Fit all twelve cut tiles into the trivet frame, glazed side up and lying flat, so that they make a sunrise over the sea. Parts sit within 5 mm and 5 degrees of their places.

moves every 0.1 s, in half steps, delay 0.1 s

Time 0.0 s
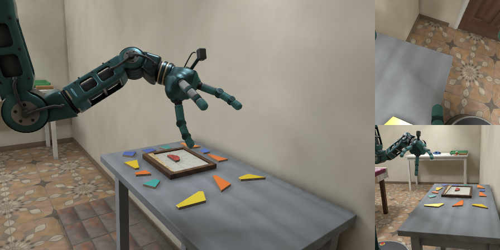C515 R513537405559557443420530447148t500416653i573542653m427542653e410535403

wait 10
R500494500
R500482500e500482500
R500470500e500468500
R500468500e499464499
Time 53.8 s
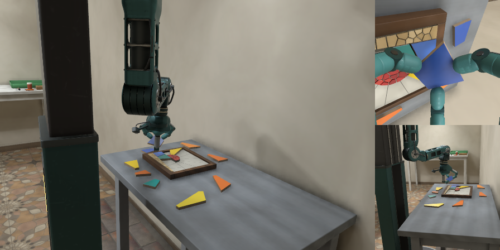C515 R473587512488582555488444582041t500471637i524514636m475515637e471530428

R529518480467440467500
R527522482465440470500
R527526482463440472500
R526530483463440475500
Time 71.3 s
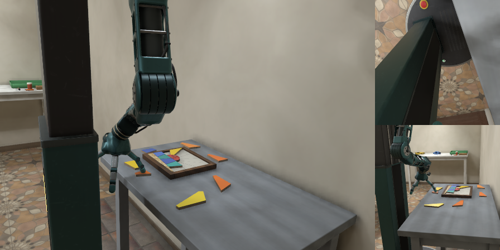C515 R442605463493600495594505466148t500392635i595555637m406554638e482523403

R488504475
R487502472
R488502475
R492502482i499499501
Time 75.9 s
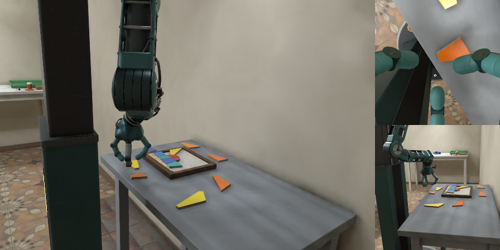C515 R454594474499599510591505459044t500466642i525514636m475514636e472521397

R516520506496504499500t500503497i496498498m504498498
R514520505494504497500t500500499i501500500m499500500
R514520505493504499500t500502499
R516522504493506499500t500501499
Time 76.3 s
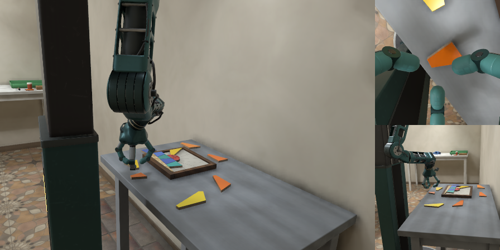C515 R457598475500600506590503456041t500469637i524514635m476514635e469523400

R514522505494504500500
R513522504494504500500
R510518504494504500500
R507512501494502500500
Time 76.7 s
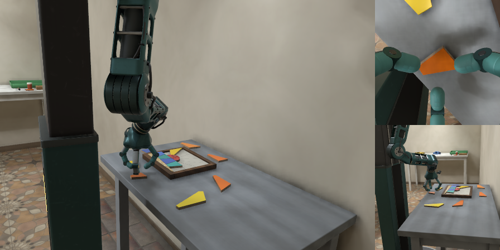C515 R460603476500600502588501453043t500470637i526515636m474515636e467524404

R504506501
hold
R500500500
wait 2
R500508500
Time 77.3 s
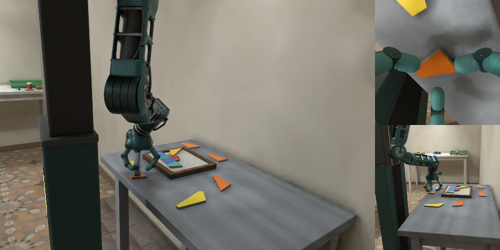C515 R461604476500600500588500452043t500470637i526515636m474515636e466525406

R500516500
R500518500500502500500
R500516500
hold
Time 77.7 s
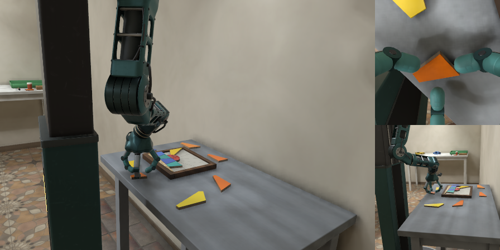C515 R461607476500600500588500452043t500470637i526515636m474515636e467525407

hold
R500500500
hold
Rt500504500i498499501m502499501
Rt500510500i493496501m507496501
Rt500512500i490494500m510494500
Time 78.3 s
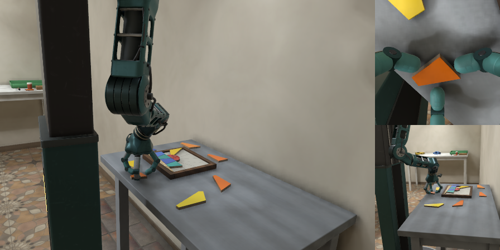C515 R461608476500600500588500452043t500470637i526515636m474515636e467525407

Rt500501499i498499499m502499499
Rt500501498i496498497m504498497
Rt500501498
Rt500503499m504498498
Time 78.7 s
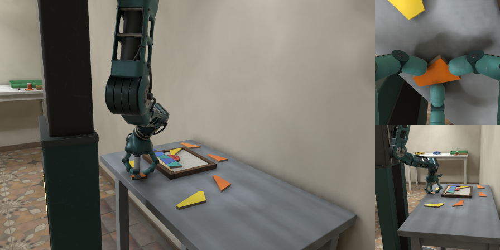C515 R461608476500600500588500452029t500477636i520511636m480511636e467525407

hold
Rt500501499i498499499m502499499
hold
hold
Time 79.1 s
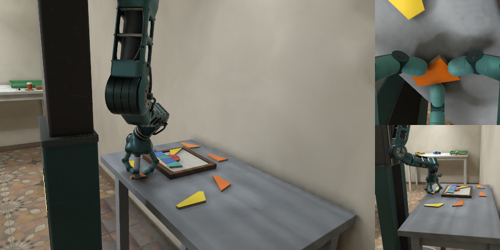C515 R461608476500600500588500452028t500478636i519511635m480511636e467525407

R500496500
R499488501501498499500
R499470510510488495500
R501452520520476493500
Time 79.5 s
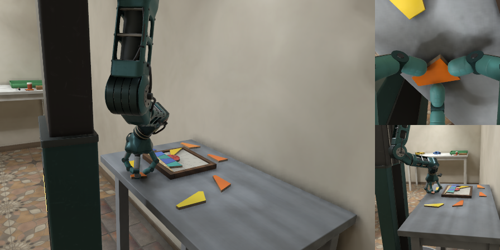C515 R461607476500600500588500452028t500478636i519511635m480511636e467525407

R504436537531464487500
R508432553537456483500
R513442572537452480500t500503499i498499499m503498498
R518460584534452480500i497499499
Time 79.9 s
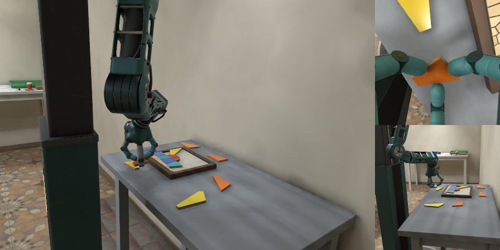C515 R462595484506598521597499474028t500477636i519511635m480511636e467524403

R524476592530450482500m504498498
R528488596523446483500
R536498597509446487500
R540508593497446489500
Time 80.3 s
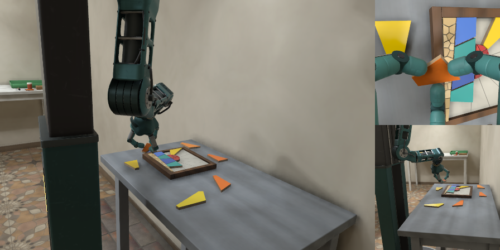C515 R466589503506589545599488509028t500478636i519511636m480511636e467528415

R542516584484448491500
R542522573473452491500
R538524559464456489500
R532526545460458488500
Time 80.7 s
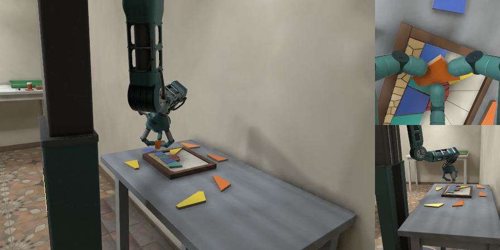C515 R474592520497593537587485546028t500478636i519511636m480511636e474530444

R523528529460460488500
R518528516464462489500
R513522504471468490500
R507512498480474495500
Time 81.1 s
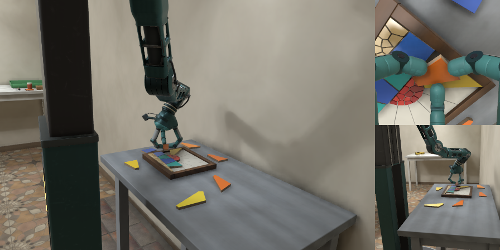C515 R480598527498600510569494572028t500478636i519511636m480511636e479522472

R504506496489486498500
R500502497
hold
hold
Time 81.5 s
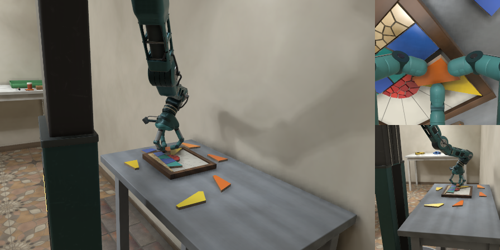C515 R481600526500600500559500580028t500478636i519511636m480511636e480517480

R499504499501494499500
R499508499504490498500
R499510499
R499508499
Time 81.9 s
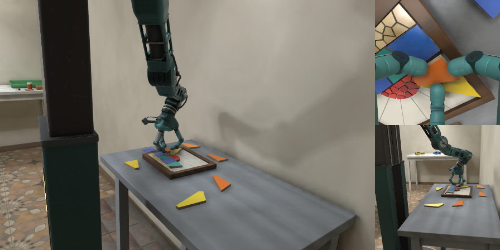C515 R481600526501600501556499583028t500478636i519511636m480511636e479517480

R500508500
R500510500
hold
hold
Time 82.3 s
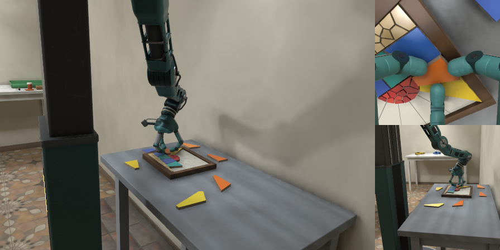C515 R481602526501600502556498583028t500478636i519511636m480511636e479517480

hold
Rt500502499i498499499m502499499
Rt500499500i499500500m501500500
Ri501501500m499501500
Rt500498500i502501500m498501500
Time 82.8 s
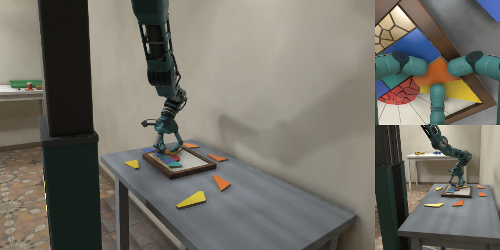C515 R481603526501600502556498583028t500478636i519511636m480511636e480517481

Rt500497500
Ri502501500
hold
hold
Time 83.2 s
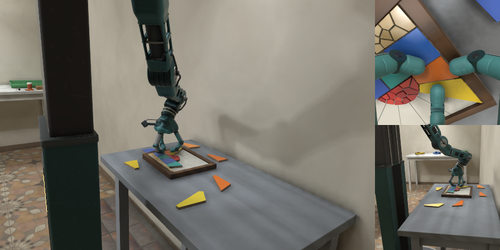C515 R481603526501600502556498583033t500475636i521512636m478512636e480517481

Ri501501501
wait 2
R500496500t500495500i505503500m495503500
R500492500t500493501i506503500m494504501
R496486502506512505500
R489480506513524512500m497502500
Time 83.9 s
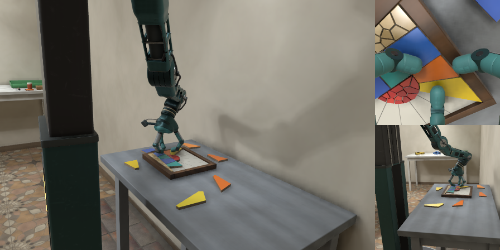C515 R481602526501600502556498583042t500470636i525515636m475514636e479517480

R477472501521532516500
R463464493526532519500
R442466471526522516500
R424474452520508510500
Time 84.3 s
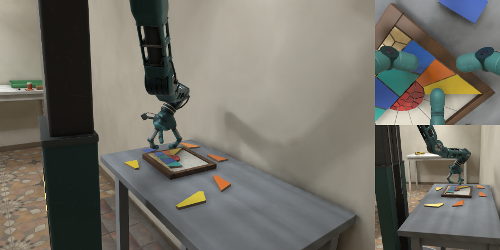C515 R476596526492598515572495570048t500467637i528516637m472516636e479524467

R415492436506494500500
R415508427493488493500
R426532430478482488500
R439548436470478486500
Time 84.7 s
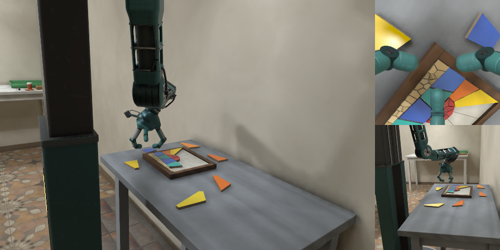C515 R459594514491597521571492569048t500467637i528516637m472516636e472529449

R460550452471478484500
R475540469478482488500
R489522485488490495500
hold
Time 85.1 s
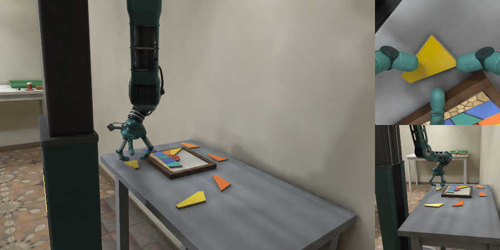C515 R450603503500600502560499580048t500467637i528516637m472516636e469528453

R501500499
hold
R500502500
R500508503
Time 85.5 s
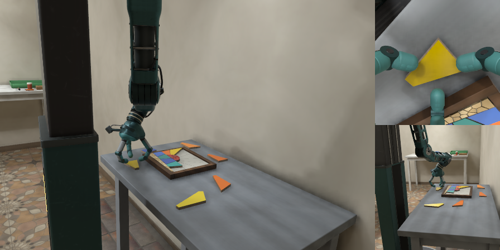C515 R450604502500600500559500581048t500467637i528516637m472516636e469528454

R500514503
R500518500
R501516499
R500510500
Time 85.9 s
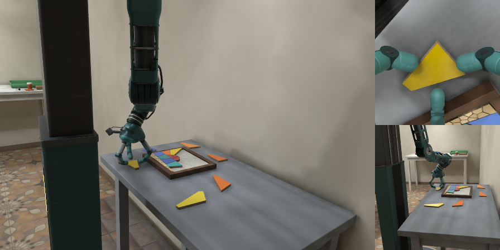C515 R450607503500600500559500581048t500467637i528516637m472516636e469528455

hold
hold
hold
Rt500505500i496497500m504498500
hold
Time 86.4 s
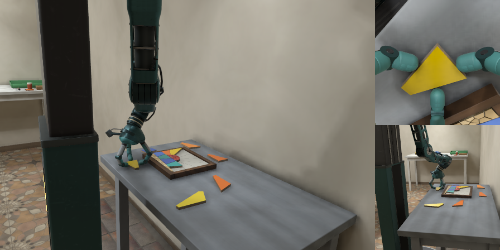C515 R450608503500600500559500581048t500467637i528516637m472516636e469528456

Ri496497500m504498500
Rt500505499i496498500m504498500
Rt500502499i498499499m502499499
Rt500504498i495497497m505497497
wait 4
R500494500
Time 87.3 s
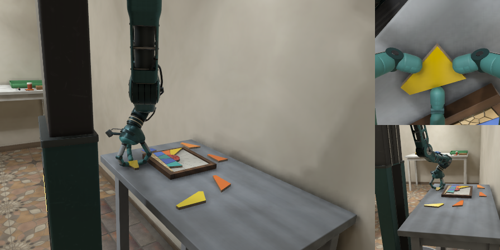C515 R450608503500600500559500581040t500472637i524514637m475514637e469528455

R501488501501500501500
R507474504507506507500
R513460506518516513500i497499499
R522444509528526520500
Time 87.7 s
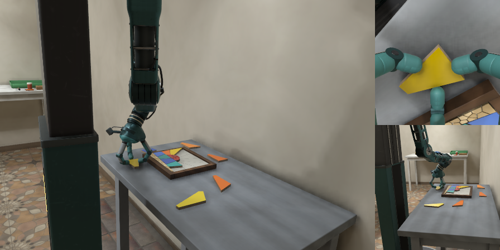C515 R450605503498600502560499580039t500472637i523513636m475515637e469528453

R532434513538534524500
R542436517542542522500
R551446522545550519500
R564462528542556514500
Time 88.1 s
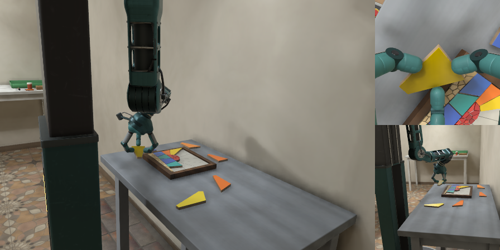C515 R456593507486595528578493563039t500472637i523513636m475515637e471530436

R575476531533558511500
R585490534519562512500
R589500536503564514500
R591510534487560518500
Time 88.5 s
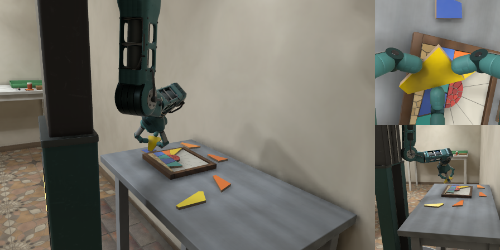C515 R471586514495584553597491523039t500472637i523513636m475515637e468530426

R589518530473556521500
R585524526461552522500
R580530522456550519500
R576534515451548515500
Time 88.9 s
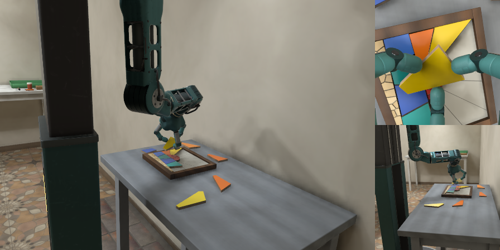C515 R490590520502592538598505482039t500472637i523513636m475515637e473530438

R567538510454546512500
R551534506462540506500
R534526501473530503500
R517512499486516501500
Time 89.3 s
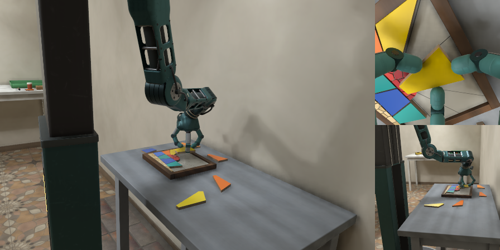C515 R504598521500600507587503450039t500472637i523513636m475515637e484527454

Ri499500500m504496497
Rt500503498i500501500m503497498
Ri500501500m504497497
R499500501i500501500m504496497
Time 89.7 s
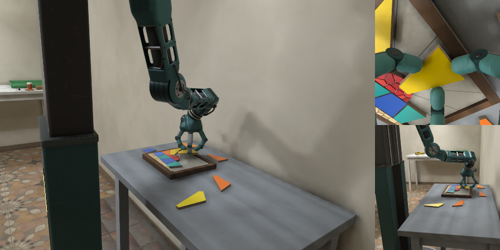C515 R506599521500600500583500444039t500472637i523513636m475515637e486526457

R500504503499496499500i499500500m504496497
R499508504496496496500
R499510504
R499510501499498499500
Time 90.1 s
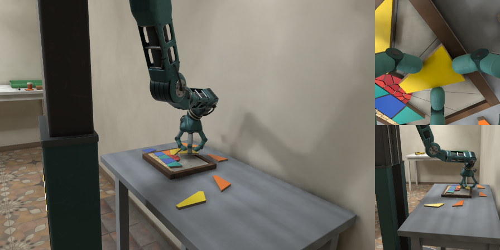C515 R506600521502600499584498445039t500472637i524514637m475514636e486526458

R501512499i499500499m503497498
R501514499i499500499m504497498
hold
Ri497498499m502499500
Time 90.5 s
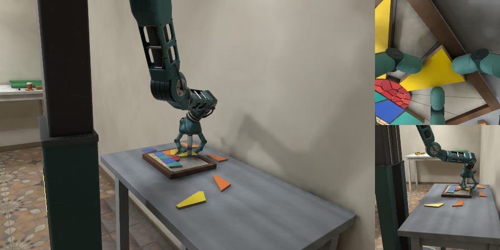C515 R506603521502600498584497446037t500473636i523514636m476514635e486525459

Rt500501500i496498499m501499501
R500500500t500502500i496498498m502499500
Rt500501501i500500501m500500501
Ri499500500m501499500
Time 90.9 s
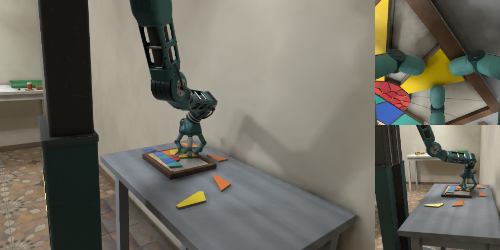C515 R506603522502600498584497446031t500475635i520512635m479512635e486525459

Rt500502499i497498499m503498499
Rt500500499i498499499m502499499
Rt500496501i503502501m497502501
Rt500492502i509505502m492505502
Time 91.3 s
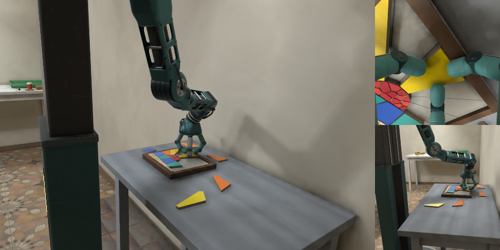C515 R506603521502600498584497446027t500477635i518511634m481511634e486525459

Rt500492502i509505502m491505502
Rt500492501
Rt500497500
hold
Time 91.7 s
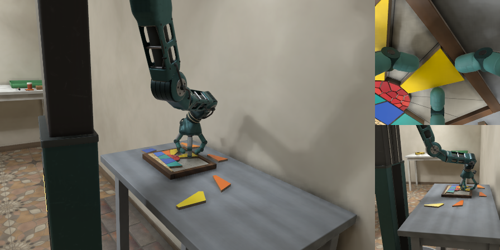C515 R506603521502600498584497446046t500467637i527516636m473515636e486525459

hold
R500496500
R501490499503502500500
R511482494513508501500
R522472485524516500500
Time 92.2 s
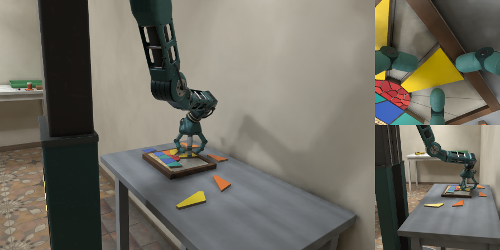C515 R506602521502600499584498446048t500467636i527516636m472516637e486526459

R534462474538526497500
R541456464551534492500
R546458453553540486500
R547464446549544482500
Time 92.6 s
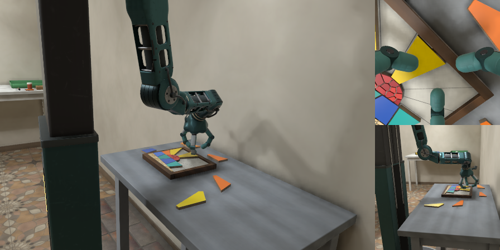C515 R513595518506597524574512433048t500467636i527516637m472516637e479529444

R550474437539552481500
R552484428528558487500
R549496420516562501500
R546506414505564513500
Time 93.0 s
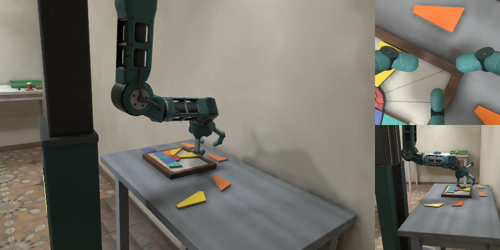C515 R524589505529585544548527417048t500467636i527516637m472516637e462530429

R537516415495562523500
R530524417489558530500
R523532418485554537500
R518538421481552539500
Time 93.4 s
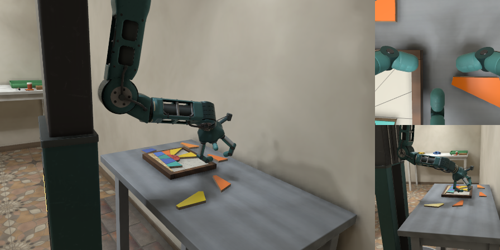C515 R532591487532590529504529405048t500467636i527516637m472516637e455528428

R514544426479552541500
R510546433478548539500
R506538446480540533500
R505528462484530523500
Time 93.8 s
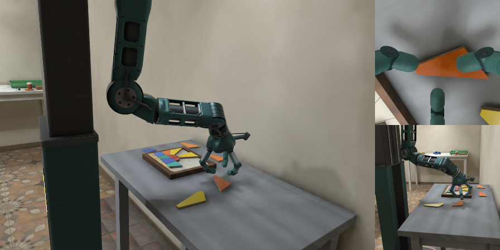C515 R534600471511599508464512408048t500467636i527516637m472516637e460529432

R502516480491516513500
R500506494496506504500
hold
hold
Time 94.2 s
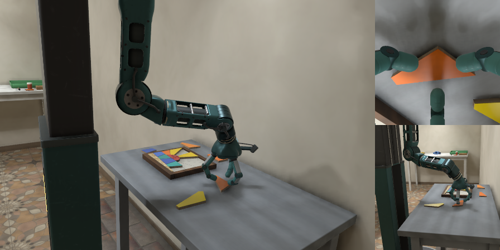C515 R534604466500600500450500413048t500467636i527516637m472516637e464530433

R500506500
R499514501
R499518501
R500516500
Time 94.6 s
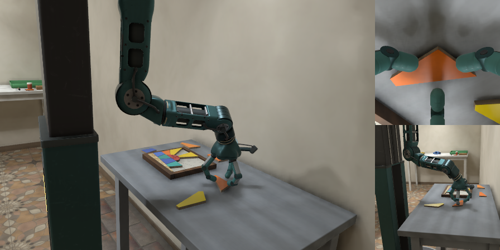C515 R534606466500600500450500413048t500467636i527516637m472516637e464530433

R500510500
hold
hold
hold
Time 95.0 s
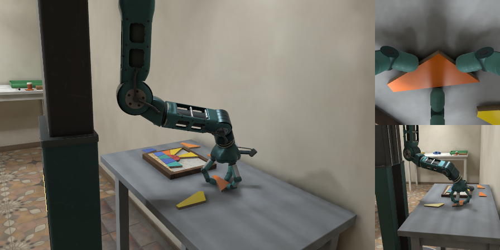C515 R534608466500600500450500413048t500467636i527516637m472516637e465530433

Rt500505500i496497500m504497500
hold
Ri496497500m504497500
Ri499500499m501500499
R500500500t500503499i496498498m504498498
Rt500504498i495497497m505497497
hold
